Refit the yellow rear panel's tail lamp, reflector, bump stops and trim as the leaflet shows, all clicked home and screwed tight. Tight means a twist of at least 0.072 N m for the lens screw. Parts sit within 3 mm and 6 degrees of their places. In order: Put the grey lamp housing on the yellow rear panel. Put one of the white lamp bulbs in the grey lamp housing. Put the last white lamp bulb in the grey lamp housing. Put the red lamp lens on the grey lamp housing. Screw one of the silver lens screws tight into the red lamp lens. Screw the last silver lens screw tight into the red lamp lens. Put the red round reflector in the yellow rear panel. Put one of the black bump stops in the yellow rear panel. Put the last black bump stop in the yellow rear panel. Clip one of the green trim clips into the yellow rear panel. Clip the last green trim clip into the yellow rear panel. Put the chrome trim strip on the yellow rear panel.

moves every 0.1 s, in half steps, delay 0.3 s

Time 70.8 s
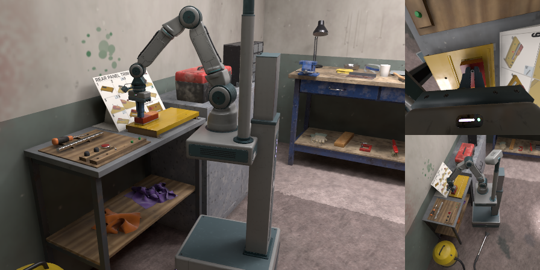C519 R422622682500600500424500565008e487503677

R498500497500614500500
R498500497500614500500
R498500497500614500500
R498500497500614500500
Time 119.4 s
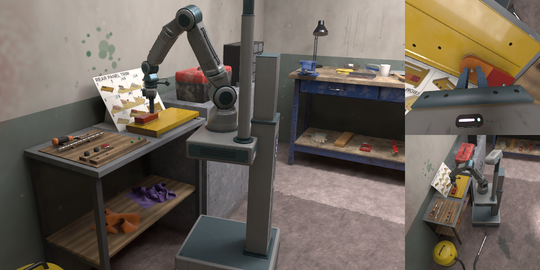C519 R434621702500600500506500400014e486502663

R500500500500398500500
R500500500500388500500
R500500500498388501500
R500500500498386501500
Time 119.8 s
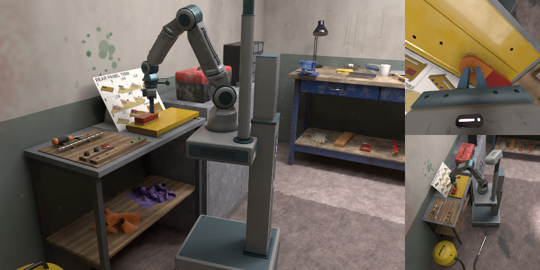C519 R434621702500600500528500404014e486502664

R501500502500386500500
R500500500500386500500
R500500500500388500500
R500500500500388500500
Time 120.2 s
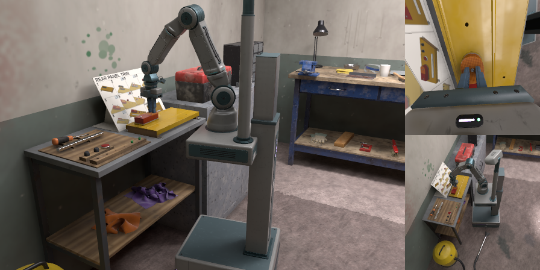C519 R434621702500600500590500456014e488501669

R500500500498386501500
R500500500498386501500
R501500502500388500500
R500500500500388500500
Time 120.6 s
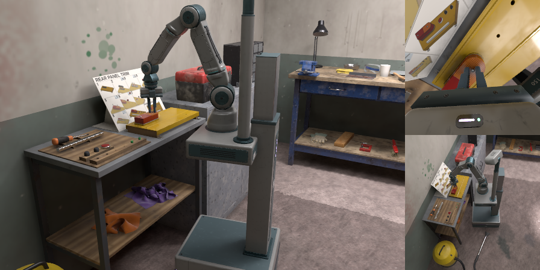C519 R434621702500600500589500546014e490501673

R500500500500386500500
R500500500500386500500
R500500500500388500500
R500500500500388500500
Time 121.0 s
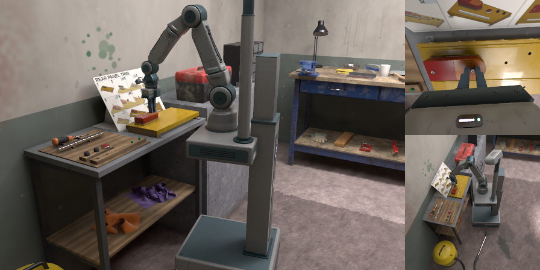C519 R434621702500600500535500593014e491501676

R500500500500386500500
R501500502500386500500
R500500500500388500500
R500500500500388500500
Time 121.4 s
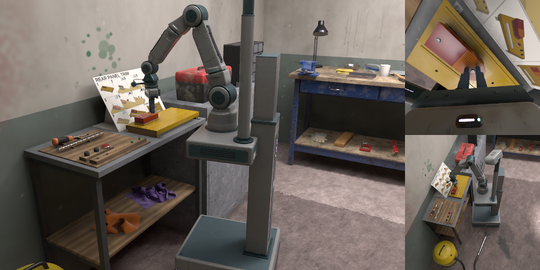C519 R434621702500600500446500584014e493501680

R500500500500388500500
R501500502499386498500
R501500502499386498500
R500500500498388501500
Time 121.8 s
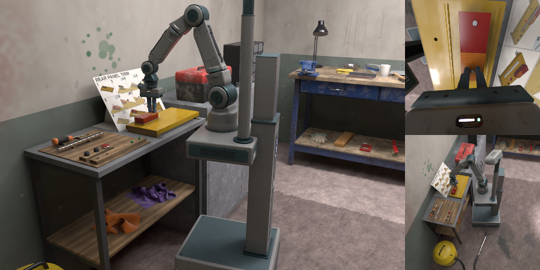C519 R434621702500600500404500526014e494501682

R500500500498412501500
R500500500500456500500
R498500501500488500500
R500500500
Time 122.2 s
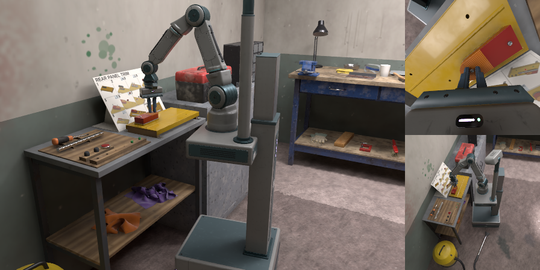C519 R434621702500600500420500439014e496501686

R500500500500502500486
hold
R500500500500500500500
hold
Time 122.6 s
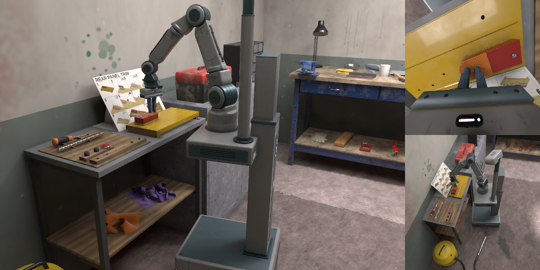C519 R434621703500600500428500431014e496501687

R499500498500524500500
R499500498500570500500
R499500498500602500500
R499500498500612500500
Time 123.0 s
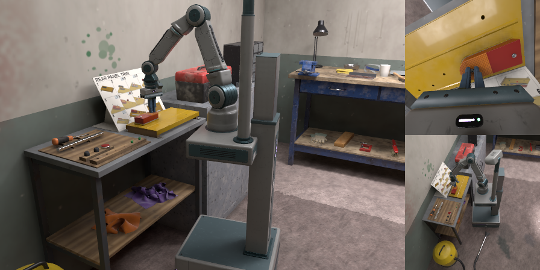C519 R434621703500600500426500432008e495501686

R499500498500612500500
R499500498500614500500
R499500498500614500500
R499500498500614500500
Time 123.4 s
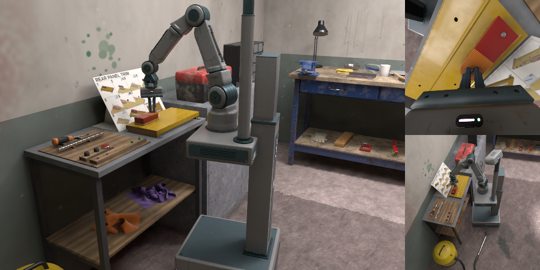C519 R434621703500600500401500488008e495501684

R499500498500614500500
R499500498500612500500
R499500498500612500500
R499500498499614498500
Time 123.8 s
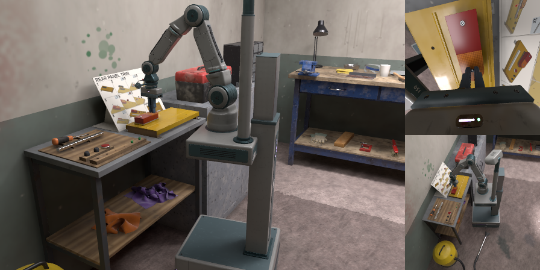C519 R434621703500600500424500565008e493501681

R499500498499614498500
R499500498500614500500
R499500498500614500500
R499500498500612500500
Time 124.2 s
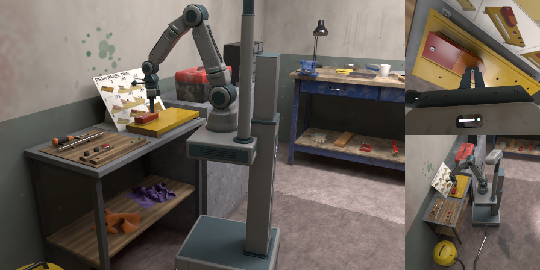C519 R434621703500600500497500600008e492501678

R499500498500612500500
R499500498500614500500
R499500498500614500500
R499500498500612500500
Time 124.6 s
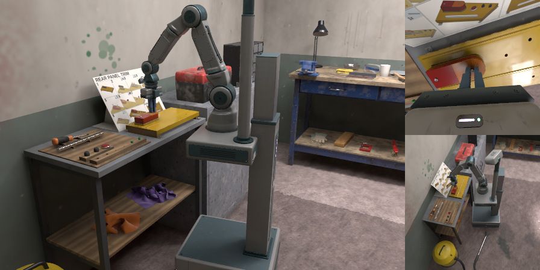C519 R434621703500600500579500562008e491501674

R499500498500612500500e487504477
R499500498499614498500
R499500498499614498500
R499500498500612500500
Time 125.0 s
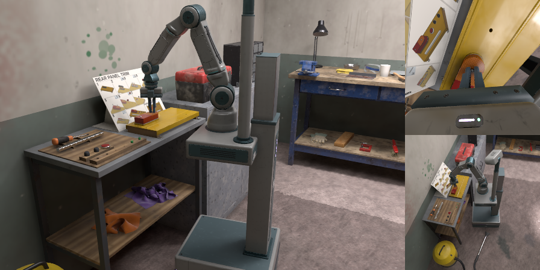C519 R434621703500600500599500483008e489501670

R499500498500612500500
R499500498500614500500
R499500498500588500500
R498500497500544500500
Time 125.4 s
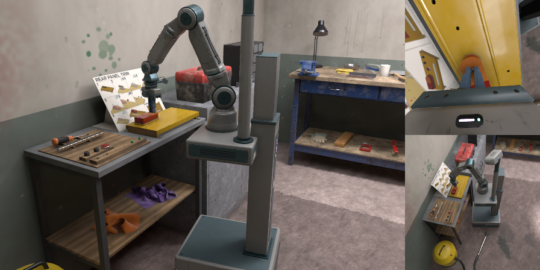C519 R434621703500600500554500416008e487502665

hold
hold
R499500498500498500510
R499500498498498501506
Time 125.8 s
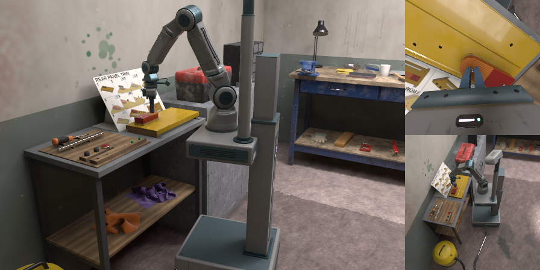C519 R434621703500600501506501400008e485502663

hold
hold
R502500499500492500500
R502500499500454500500
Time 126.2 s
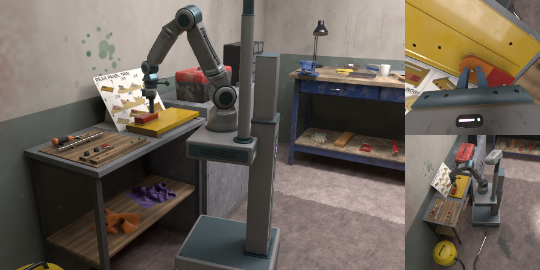C519 R434621702500600500506500400014e485502663

R500500500500412500500
R498500501500392500500
R498500501500386500500
R500500500500386500500
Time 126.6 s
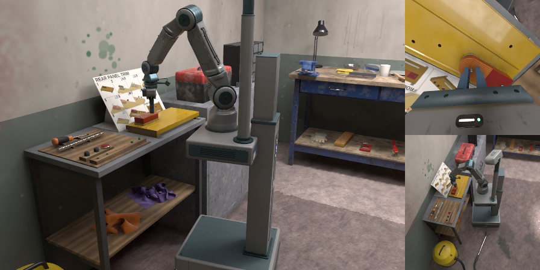C519 R434621702500600500520500402014e486502664

R500500500498386501500
R500500500498388501500
R501500502500388500500
R500500500500386500500
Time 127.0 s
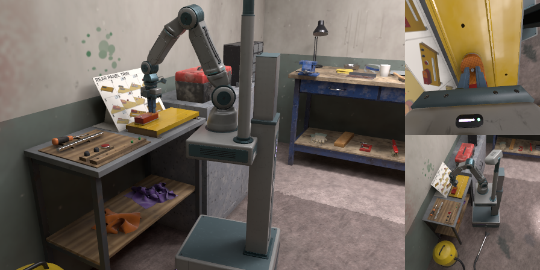C519 R434621702500600500585500447014e488501668

R500500500500386500500
R500500500498388501500
R500500500498388501500
R500500500500388500500
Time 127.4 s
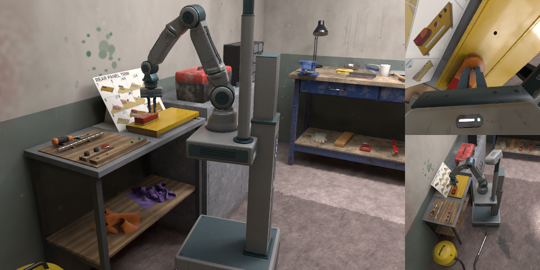C519 R434621702500600500596500527014e490501672

R500500500500386500500
R500500500500386500500
R501500502500386500500
R501500502500388500500
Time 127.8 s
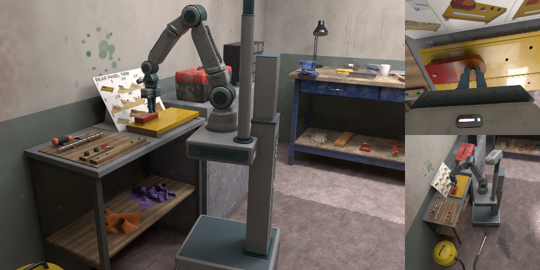C519 R434621702500600500536500593014e491501676

R500500500498388501500
R500500500498388501500
R500500500500386500500
R500500500500386500500
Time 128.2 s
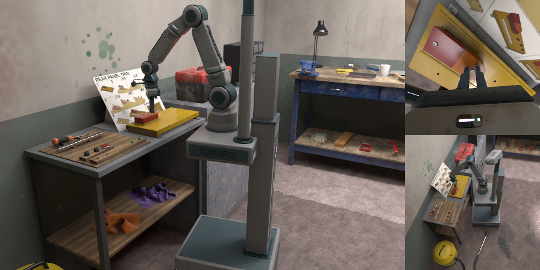C519 R434621702500600500455500589014e493501679

R500500500500388500500
R501500502500388500500
R500500500500386500500
R500500500498386501500
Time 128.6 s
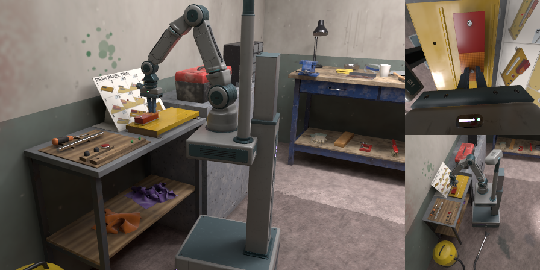C519 R434621702500600500404500526014e494501683

R500500500498394501500
R501500502500434500500
R500500500500476500500
hold
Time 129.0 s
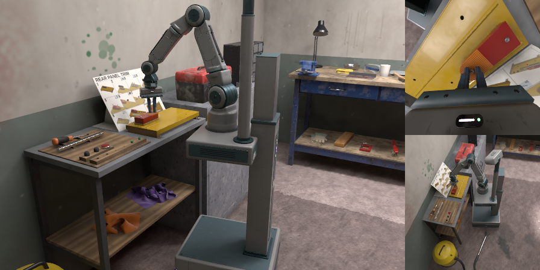C519 R434621702500600500415500447014e495501686

R500500500500500500486
hold
hold
hold
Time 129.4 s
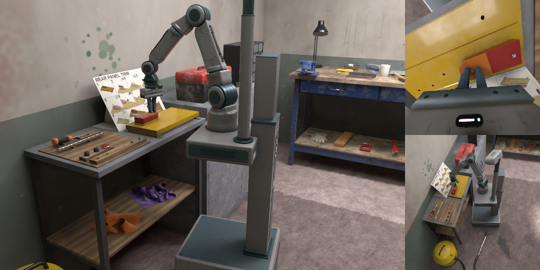C519 R434621702500600500428500431014e496501686

R500500500500508500500
R500500500500546500500
R499500498500588500500
R499500498500610500500
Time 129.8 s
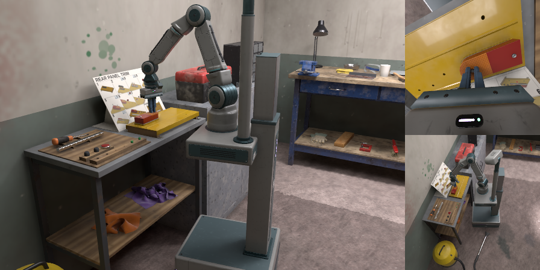C519 R434621703500600500426500432008e496501686

R499500498500612500500
R499500498500612500500
R499500498500614500500
R499500498500614500500
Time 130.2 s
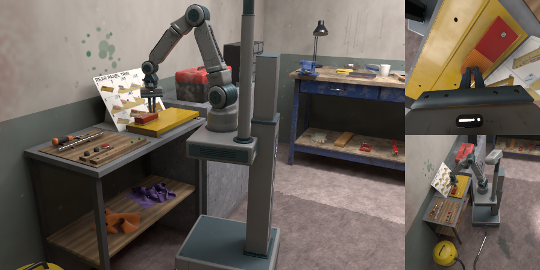C519 R434621703500600500400500498008e494501683

R499500498500612500500
R499500498500612500500
R499500498500614500500
R499500498500614500500
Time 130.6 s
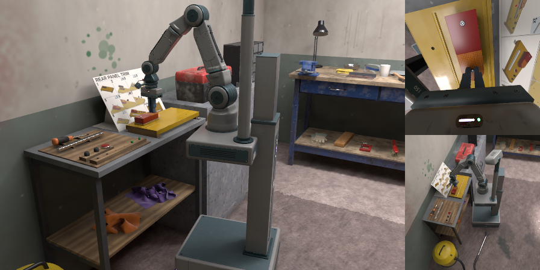C519 R434621703500600500431500573008e493501680

R499500498499612498500
R499500498499612498500
R499500498500614500500
R499500498500614500500
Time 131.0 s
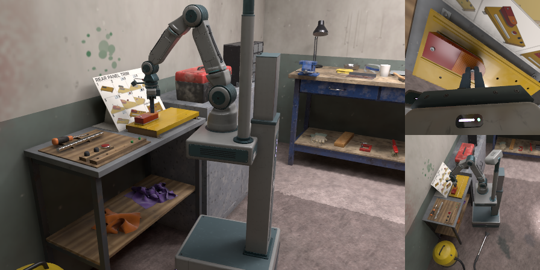C519 R434621703500600500497500600008e492501678

R499500498500612500500
R499500498500612500500
R499500498500614500500
R499500498500614500500
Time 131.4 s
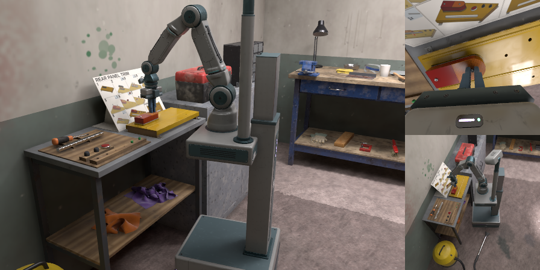C519 R434621703500600500572500569008e491501675

R499500498500614500500
R499500498500614500500e489504476
R499500498500614500500
R499500498500614500500
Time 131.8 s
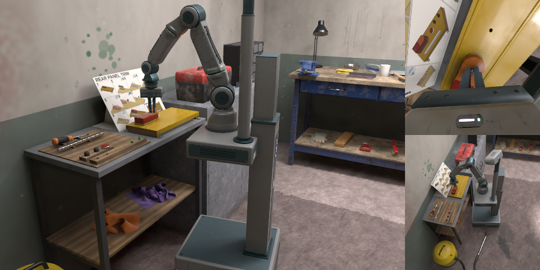C519 R434621703500600500599500483008e489501671

R500500500500614500500
R500500500500612500500
R502500499499604498500
R502500499499568498500
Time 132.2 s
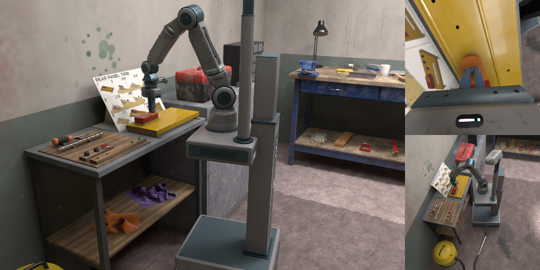C519 R434621703500600500554500416008e487502666

hold
hold
R503500498500500500500
hold
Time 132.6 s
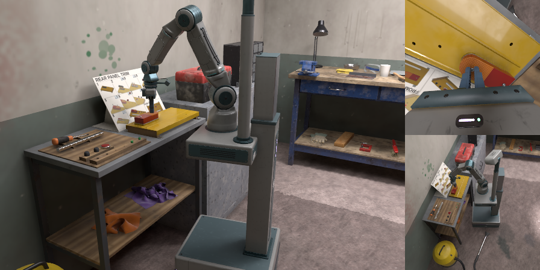C519 R434621703500600500506500400008e485503663

hold
R503500498499498498510
R503500498499498498506
hold
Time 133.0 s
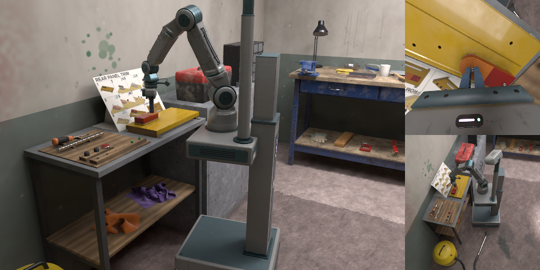C519 R434621703499600500505500400008e486502663

hold
hold
R500490500
R499480498
R495478491500494500500
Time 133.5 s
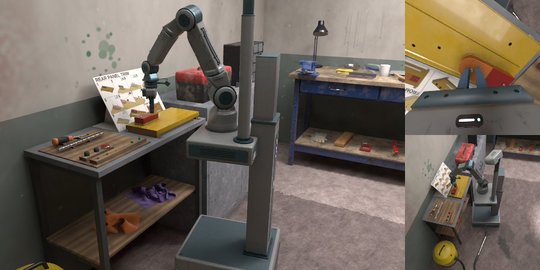C519 R434621702500600500506500400014e486502663

R491482479500486500500
R480484455500470500500
R468484431500456500539
R459490413500448500500
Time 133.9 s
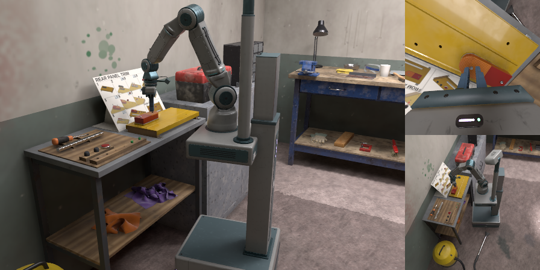C519 R434618702500600500508500400014e488501663

R455496403500442500500
R455500401500440500500
R454500399500440500500
R455500398500440500500
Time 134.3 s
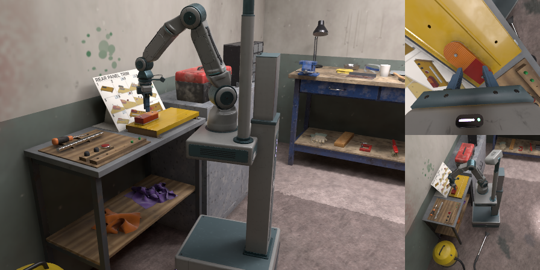C519 R427615686500600500541500409053e490501659

R454500399498440501500
R454498399498440501500
R454500399500440500500
R454500399500438500500
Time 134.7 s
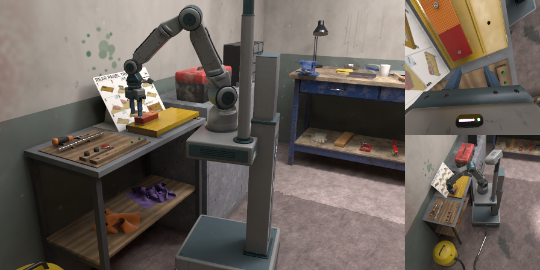C519 R417615664500600501576500436053e486503653

R454500399498438501500
R454498399498440501500
R453502402498442501500
R457512409500442500500
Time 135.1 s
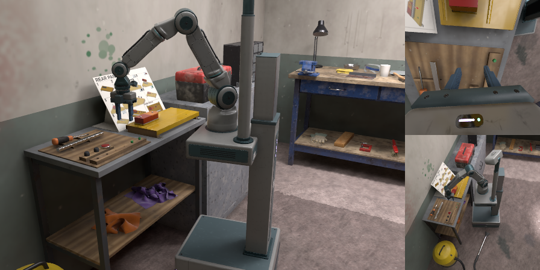C519 R409615645500600501595500470053e481506648

R461524418500444500500
R471540434497448500500
R479552453498454501500
R486548473498466501500
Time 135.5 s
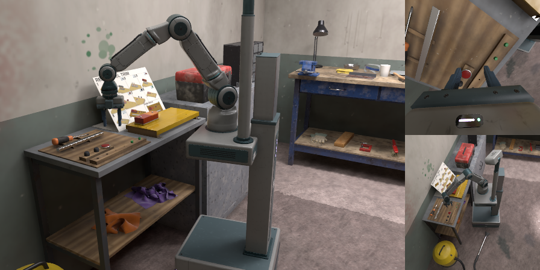C519 R398617621500600501598500519053e471514640

R492534483500478500500
R497516492500490500500
R499504498
hold
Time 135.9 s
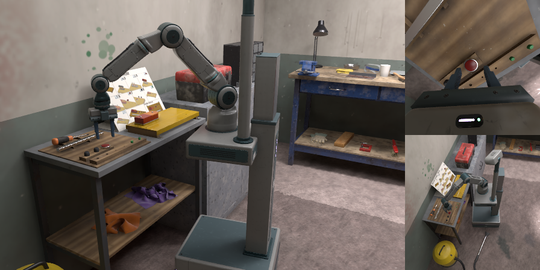C519 R395626612500600500588500547053e464521637

hold
R501508502
R501516504
R500520503
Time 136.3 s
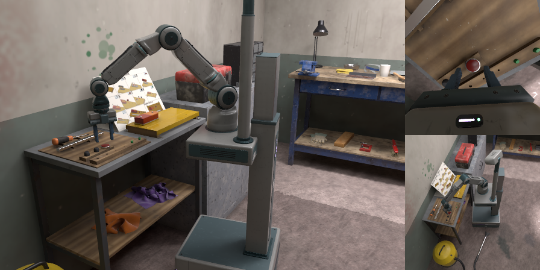C519 R394628612500600500587500550053e464521637

R498522501
R500522500
R500520500
R500514500
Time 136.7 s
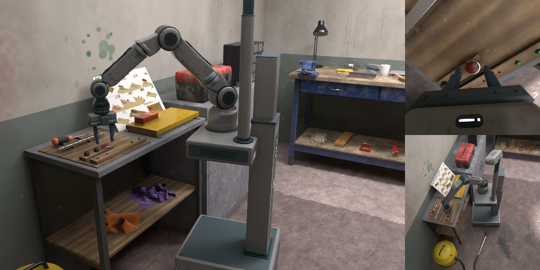C519 R394630612500600500587500550053e463522636

hold
hold
R500500500500498500460
R500500500500498500460
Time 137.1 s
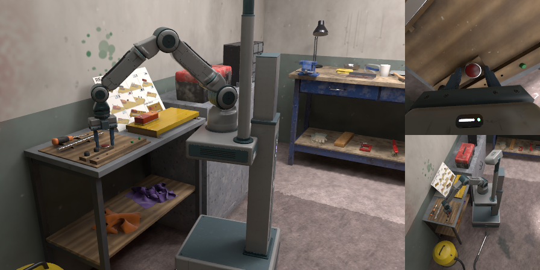C519 R394635612500600500587500550053e461524636

R501500502500500500460
R501500502500500500490
R500496500500500500490
R500480500500500500490
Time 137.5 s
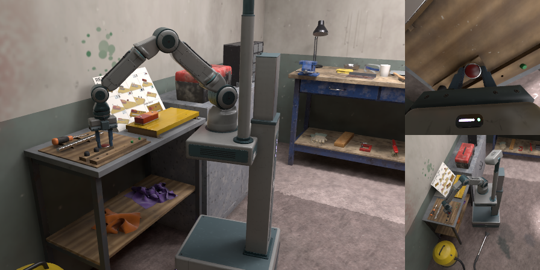C519 R394635612500600500586500550040e461524636

R500464500
R502460503
R503464508
R508450517
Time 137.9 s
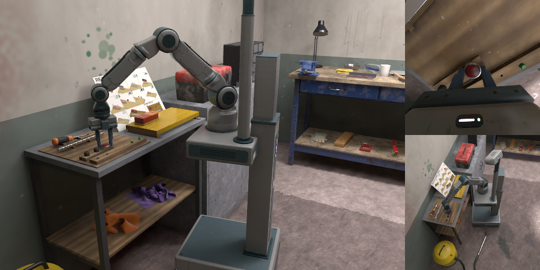C519 R394633612500600500587500550040e462523636

R514432527
R523428545
R531440562
R537462580
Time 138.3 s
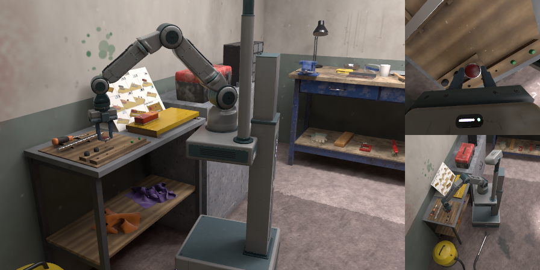C519 R395622614500600500586500550040e468517640

R543482591
R548494597
R549498599
R549500599500500500500
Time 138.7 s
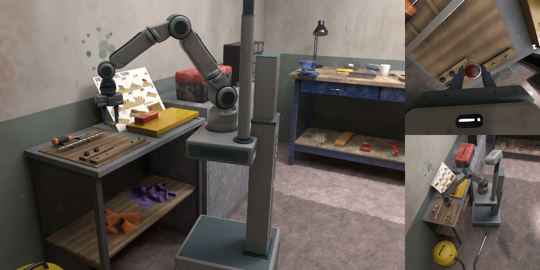C519 R401612626500600500586500550040e475510646

R548500600
R548500600
R549500599
R548500600
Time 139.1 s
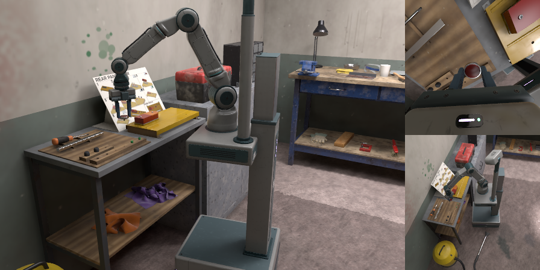C519 R412611650500600500586500550040e486502657

R548500600
R548500600
R548500600
R548500600
